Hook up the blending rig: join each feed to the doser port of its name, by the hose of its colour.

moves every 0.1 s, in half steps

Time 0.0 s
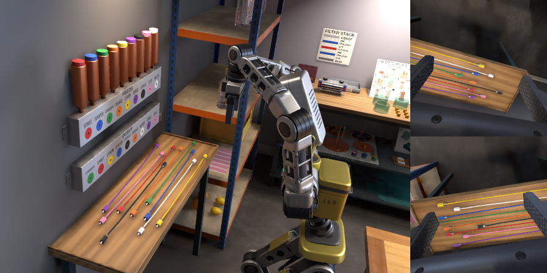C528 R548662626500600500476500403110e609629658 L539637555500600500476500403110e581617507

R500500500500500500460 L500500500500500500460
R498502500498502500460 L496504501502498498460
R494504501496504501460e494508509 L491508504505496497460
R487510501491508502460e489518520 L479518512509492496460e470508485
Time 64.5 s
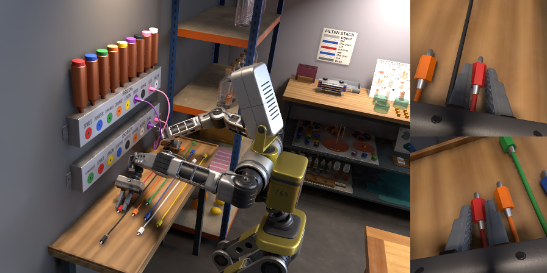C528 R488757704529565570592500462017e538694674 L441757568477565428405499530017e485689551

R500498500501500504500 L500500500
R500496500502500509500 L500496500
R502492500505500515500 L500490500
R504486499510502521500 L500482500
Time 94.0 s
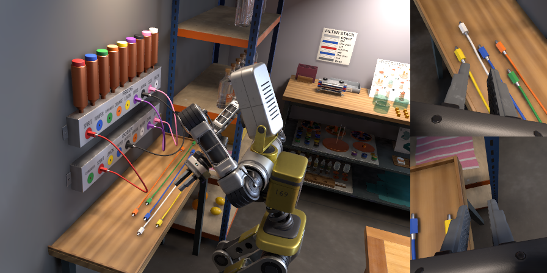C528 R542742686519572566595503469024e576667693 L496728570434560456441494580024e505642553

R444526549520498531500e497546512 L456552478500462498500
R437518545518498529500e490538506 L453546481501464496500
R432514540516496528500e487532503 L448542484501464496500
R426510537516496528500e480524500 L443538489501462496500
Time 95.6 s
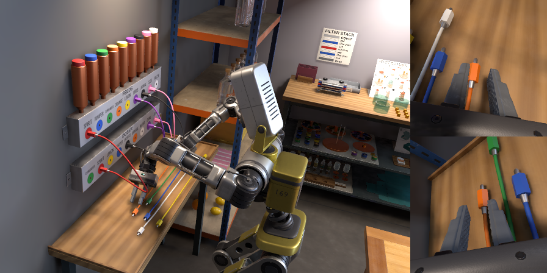C528 R497750695488556582584550478024e554683687 L456748568481564426403500525024e487675551

hold
hold
R499500504499502496500 L500502498
R501502506498502491500 L501504496
R499506512495504487500 L499508494
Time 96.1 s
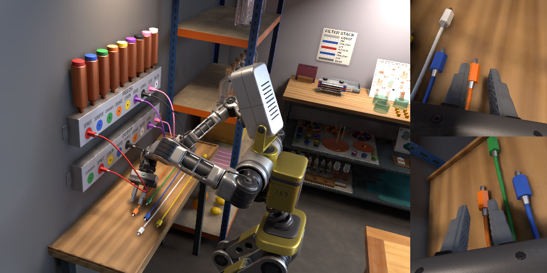C528 R497750696491557582585547477024e554683687 L456749568480564426403500525024e487675551

R500510518492506480500 L500512492
R501512523490506473500 L501516488
R501514525488508469500 L501518486
R499516522489506467500 L501520488502498498500
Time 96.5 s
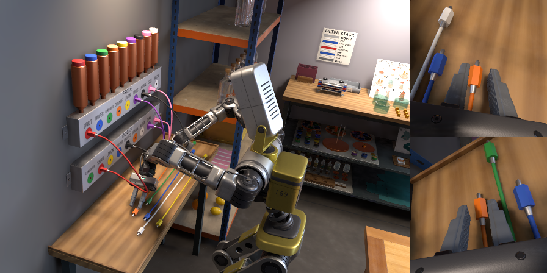C528 R497752701506563578591529470024e551684685 L456752566480564426403500525024e486676550

R499518516489504465500 L500522492
R498518508490502469500 L500520498500500500500e494522490
R497516503491500476500 L500516500e493526494
R498512502494500482500 L500512500
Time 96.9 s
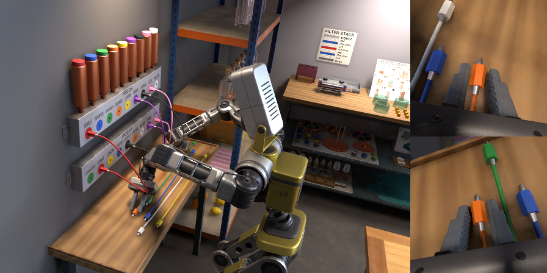C528 R497756703522565573594505467024e546687681 L456756565481565426403500525024e484680548

R498506500496500489500 L500508500
R500504500
hold
hold
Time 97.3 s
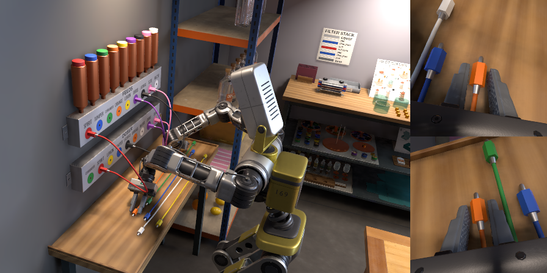C528 R497757703526565571594500467024e545688680 L456757565481565426403500525024e484681548

R500500500502500500476 L500500500500500500476
hold
R500500500500500500500
hold
hold
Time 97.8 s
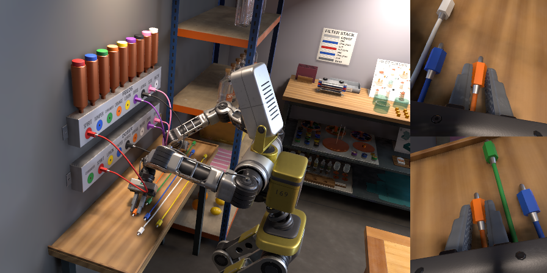C528 R497757703525565572594500467017e545688680 L456757565481565426403500525017e484681548

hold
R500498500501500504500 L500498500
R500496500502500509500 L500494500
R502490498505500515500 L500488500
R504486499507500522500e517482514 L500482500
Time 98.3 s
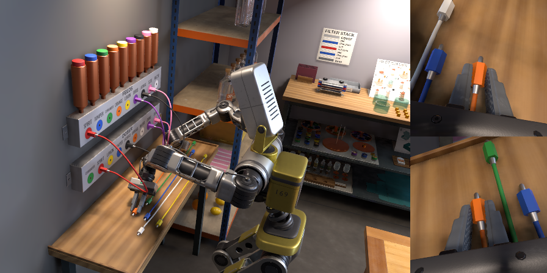C528 R497756703521565573594507467017e546687682 L456756565481565426403500525017e484680548

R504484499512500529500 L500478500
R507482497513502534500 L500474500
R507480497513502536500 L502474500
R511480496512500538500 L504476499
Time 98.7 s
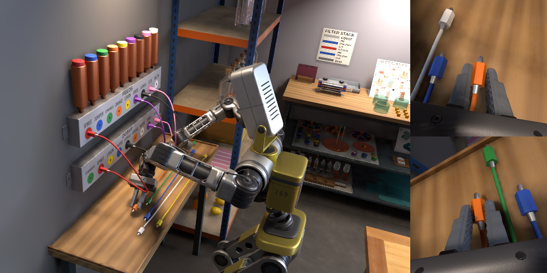C528 R498752702506561579589532468017e552683686 L456751565481565426403500525018e484677547

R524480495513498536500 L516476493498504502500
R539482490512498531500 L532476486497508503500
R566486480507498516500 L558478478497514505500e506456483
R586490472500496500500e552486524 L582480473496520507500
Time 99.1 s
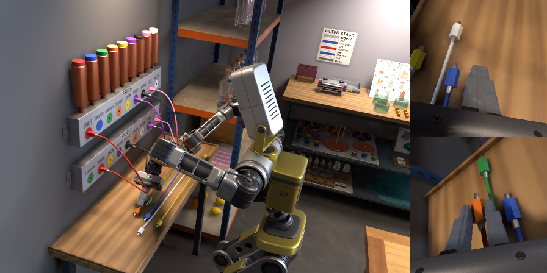C528 R507749700492555583581552473017e562682691 L463746562475563427405498531000e485670543

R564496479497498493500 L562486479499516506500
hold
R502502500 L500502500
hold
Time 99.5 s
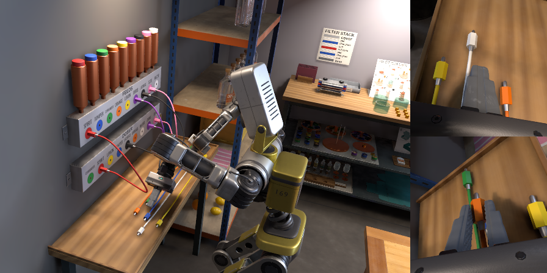C528 R515748697493556582582550473017e566681693 L471744559468562428408496538000e486666542

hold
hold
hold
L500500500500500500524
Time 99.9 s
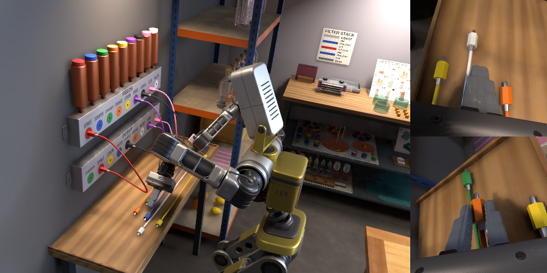C528 R515748697493556582582550473017e566681693 L471744559468562428407496538000e486666542

hold
hold
hold
L500498502
R493500503 L495494505500498500500
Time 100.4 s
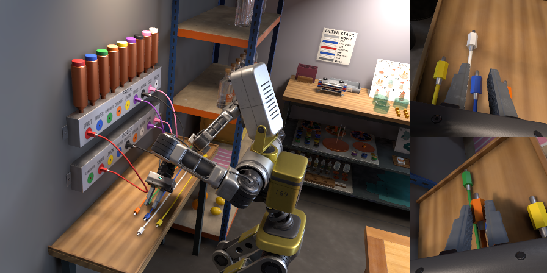C528 R515748697493556582582550473017e566681693 L471744560468562428407496537024e486666542

R485500505 L489488514500496498500
R470498508500502500500 L480478526500494498500
R459498511 L473468537501492496500
R448500515500502500500 L465458548503490497500
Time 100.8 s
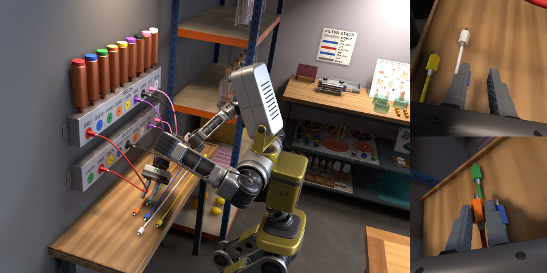C528 R508748699494556582582549472017e562681691 L466738566474563427405498532024e487666544

R441502518500502502500 L462454553503488497500
R448508515 L465460548501488496500
R461518512 L474470535501492496500
R476530509500500500500 L483480521500496498500
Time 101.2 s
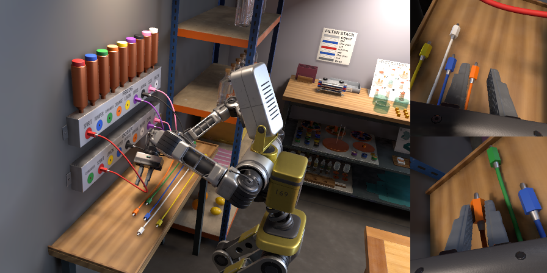C528 R498750703495556582582550471017e556683688 L460730575481565426403500525024e489667551

R489538506 L492490510
R497534503e484512490
R500524500e489508494
R500512500
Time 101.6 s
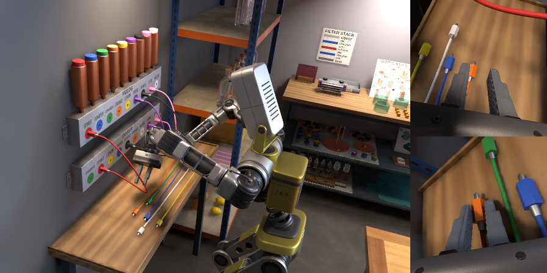C528 R497755703495555583582550471017e553686686 L459729576481565426403500525024e489668552

hold
hold
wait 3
L497500503
hold
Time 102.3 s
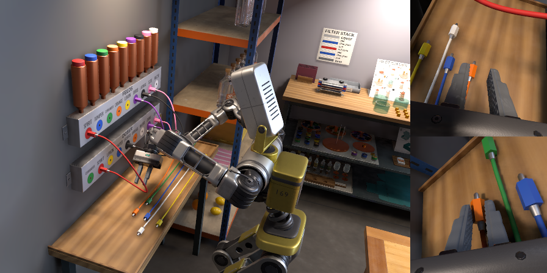C528 R497755703495555583582550471017e553686686 L459729576481565426403500525024e489668552

hold
hold
L498508498
L497518493
L495532487e495508493
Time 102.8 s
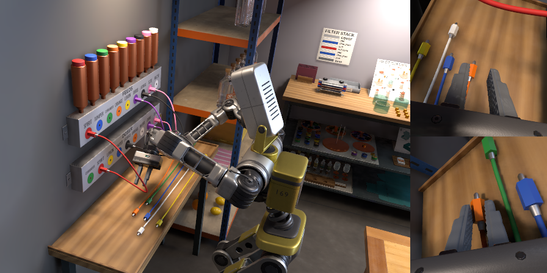C528 R497755703495555583582550471017e553686686 L459731575481565426403500525024e489668552

L494542480e492512490
L495548476e490516490
L495550476500502500500
L495550478
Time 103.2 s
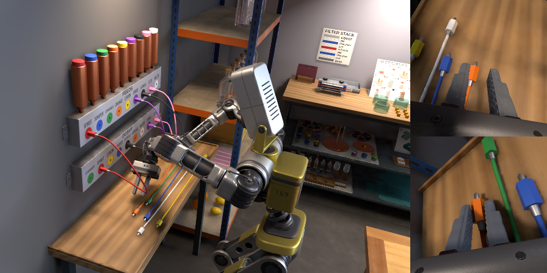C528 R497755703495555583582550471017e553686686 L458741570480565426403500525024e487672550

L495550478
L495548478
L496544481500502498500
L497538487
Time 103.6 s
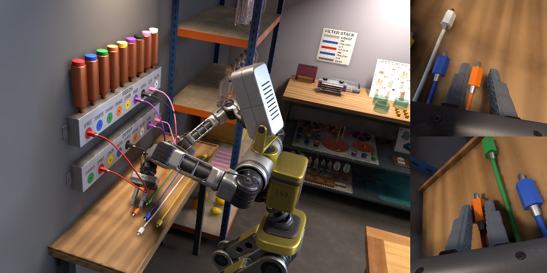C528 R497755703495555583582550471017e553686686 L457751565480565426404500526024e485677547

L497532493
L498526498
L500520500
L500510502
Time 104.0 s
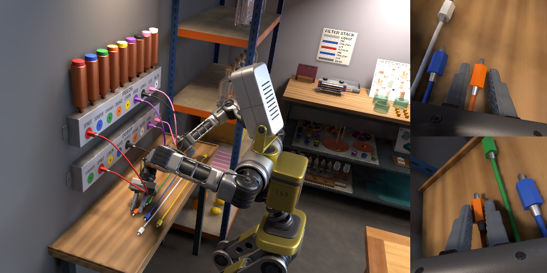C528 R497755703495555583582550471017e553686686 L457757564480565427404500527024e484681547

hold
hold
L500502502500500500476
hold
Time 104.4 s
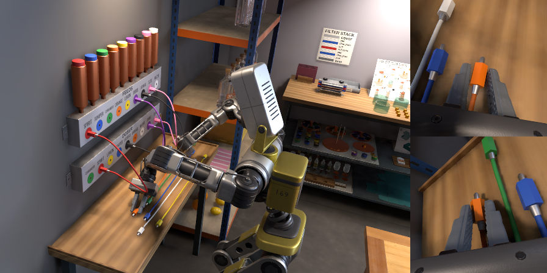C528 R497755703495555583582550471017e553686686 L457757564480565427404500527016e484681548

hold
L498500500
hold
hold
hold
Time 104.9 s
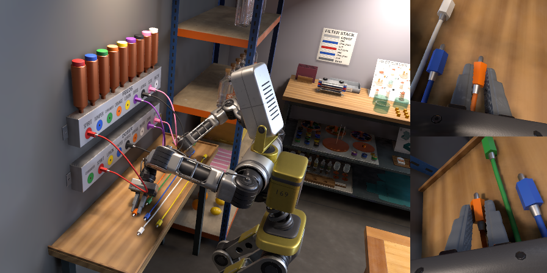C528 R497755703495555583582550471017e553686686 L457757564480565427404500527015e484681547

hold
R502508498499500504500 L500492502
R505500497500500508500 L500480502e502482498
R511486494501500515500 L504462501e503470497
R524472491503500515500 L511448496498502502500e504458491
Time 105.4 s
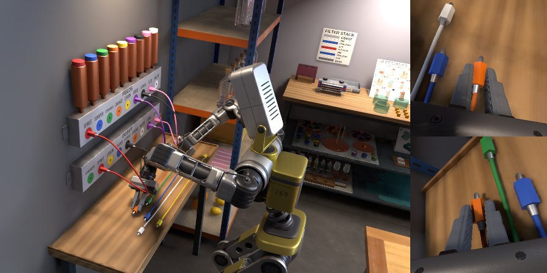C528 R498755703492554583579555472017e555686688 L457753565480565427404500527015e484677547

R548466486503496505500 L538454486497506505500e504452482
R574474479500494490500 L565468475496512509500e505452477
R586482474496494481500 L583472469498516510500e508450475
R591490469491496477500 L588470470503518507500
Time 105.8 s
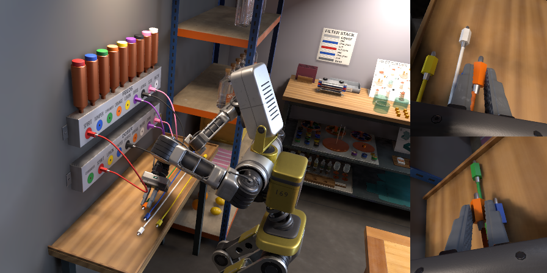C528 R512749698491555583582552475017e564682692 L469744560470562428406495535015e486667542

R590492464487496475500 L588460474508520502500
R587492460484498470500 L582450479511520496500
R575488457480498469500e531486507 L569440484514520493500
R563484455478498469500e522482503 L557434490515520489500
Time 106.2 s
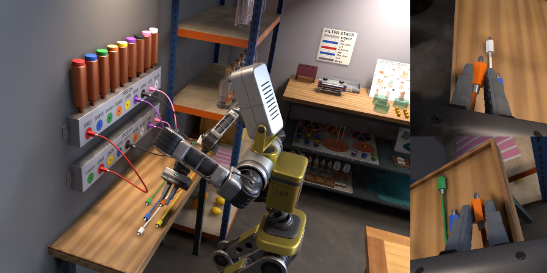C528 R530747690500565576591532472017e574679695 L486734555460568439413492549015e488655534

R550480452478496469500 L546432496515522487500
R538478449478494471500 L536430502513522487500
R525474444475492472500 L529430508513522487500e524460446
R515470440475490472500 L524432513511522488500e527462451
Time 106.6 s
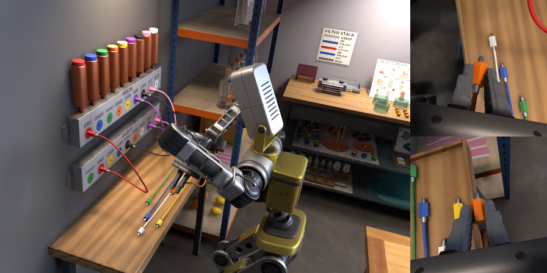C528 R538742678513576564596506473017e575676695 L495719556458578453422494562015e493645521

R506464436477484476500e474468486 L518432518511524488500e536458457
R497460430478480479500e470454477 L515432524509528488500e537462461
R488456426481474484500e463446471 L510434531508528490500e527474469
R480458424484470488500e459440462 L505440534506528491500
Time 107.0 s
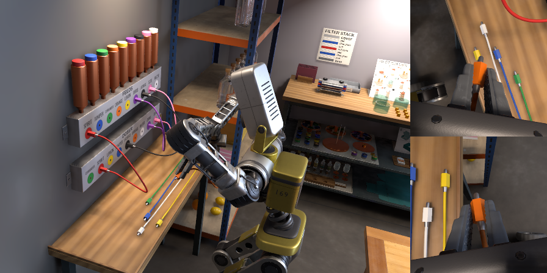C528 R538733663516583554599488489017e568667690 L498704561457584468435496576015e500638513

R474460425487468495500e462444461 L501444533504528493500
R471462426490466498500e463456463 L501448533503528495500
R468464432494464501500 L497452532503528497500
R465468435495464505500 L493456531502528498500
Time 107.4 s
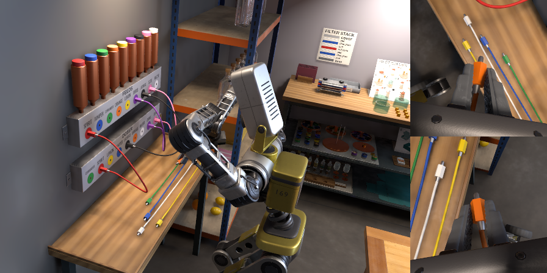C528 R532725648505586550598486516017e560656682 L499692568455587479452496588015e502636511

R464472439496464507500 L491460531502526500500
R465474443498464510500 L491464531502524502500
R463476447500464510500 L490466528501524504500
R462478449501464513500 L488468528501524504500
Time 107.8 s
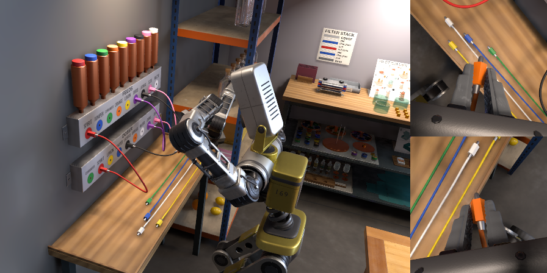C528 R524719635486587548591492542017e553652675 L497684574451586489470495595015e502636511

R462480451501466515500e484480470 L486470526501524506500
R463482455501466515500 L486472528500524508500
R460482458503466515500 L484472527502524511500
R457484462503466515500 L482472525502522511500e505496497
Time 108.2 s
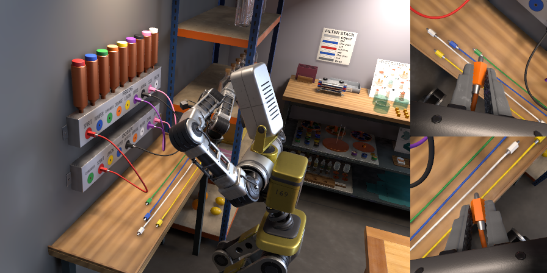C528 R515714625465583543577500564017e550649669 L493678580445583499488494599015e502636512

R452486465501466515500 L478472524503522513500
R451488471502466517500 L478472526503524515500
R447490480502468519500 L472476527505524515500
R441492489502468519500e500524520 L465476527507524516500
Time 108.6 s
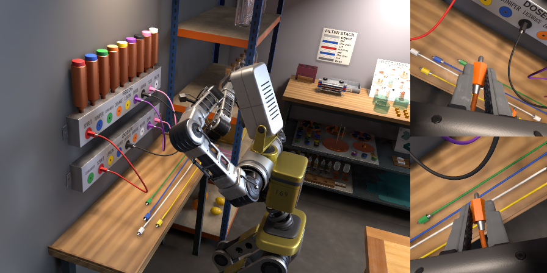C528 R505712619445577533559507581017e549650668 L488672586438577511506491599015e502636511

R430494501502468519500 L457476527506522518500
R422496509502470519500 L446478531506522518500
R412496520500474518500 L431482534507520516500
R404498528501478515500 L421486534507516514500
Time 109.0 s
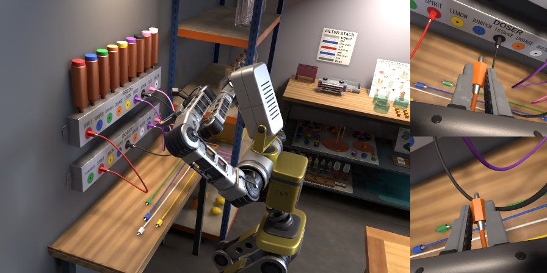C528 R488711620429568520538512592017e550657675 L477667592431568525524488596015e499640509

R403504540502486511500 L413490534506512510500
R407508549501492506500 L409494533505508507500
R412512556e500522510 L409498531
R418512558e497516505 L412500530
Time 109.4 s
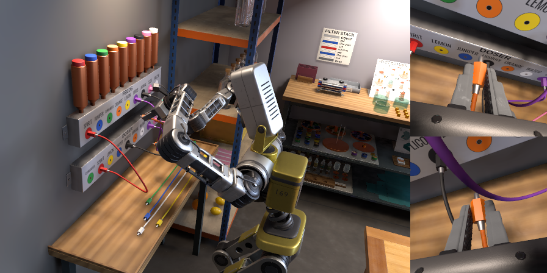C528 R468712630425564515530513594017e551663679 L457666599430564531530487594015e494646512

R430508548 L423498524
R443506537 L438500519
R460504522 L458500513
R475500513 L476500509
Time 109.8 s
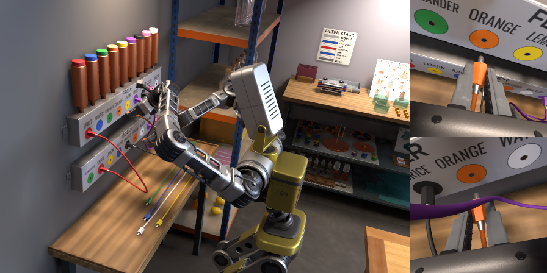C528 R455714638425564515530513594017e548666679 L443666604430564531530487594015e491649517

R489500504 L489498504
hold
R500500500
hold
hold
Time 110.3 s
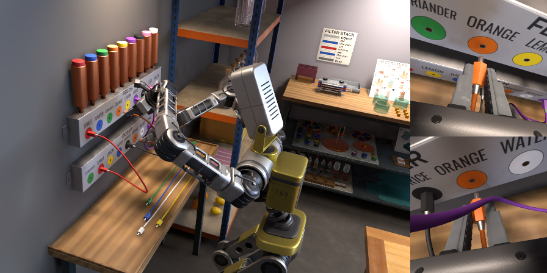C528 R454714639425564515530513594017e548666678 L442666604430564532530487594015e491649518

hold
L502500498
hold
hold
hold
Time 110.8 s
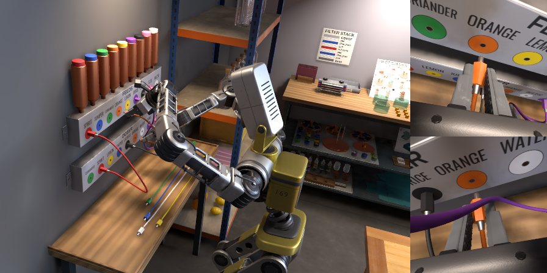C528 R454714639425564515531513594017e548666678 L442666604430564532530487594015e491649518

R494496501500498500500 L496500501498500498500
R487494501 L489500504499502496500
R481496502 L484502507
R479498504 L480502506
